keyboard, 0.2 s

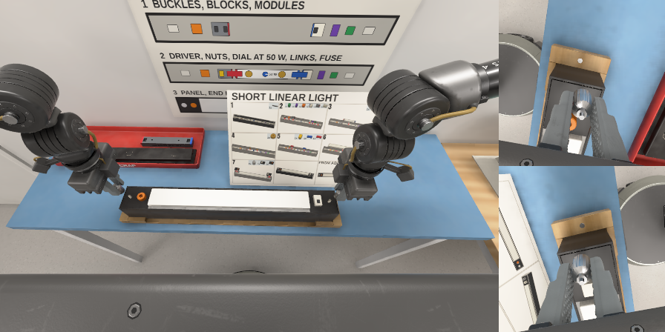R 237 513 248, 0 100 0, -3 0 -100, 19. L -350 513 264, 0 100 0, 2 0 100, 19. Base. Head 0 57. Camera 1499, 0 84 54, 100 0 0

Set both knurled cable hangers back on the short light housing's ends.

R> a10 f6 s3 x9 L> d11 f6 s4 x9
